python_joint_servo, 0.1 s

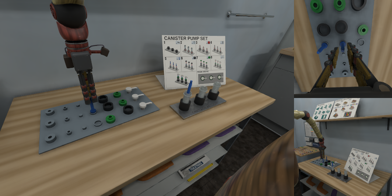R joints -24 46 33 68 0 33 -77, 629 262 92, 0 -1 -100, -98 -19 0, 26. Torso joints 409. Base. Camera 156 201 397, 76 -29 -57, -32 -95 6
arm.servo_j([-0.412, 0.798, 0.581, 1.188, -0.007, 0.571, -1.342])
arm.gripper.move(0.026)
torso.move(0.409)
base.move(0.000, 0.000, 0.000)

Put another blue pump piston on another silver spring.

arm.servo_j([-0.412, 0.824, 0.585, 1.173, -0.007, 0.551, -1.342])
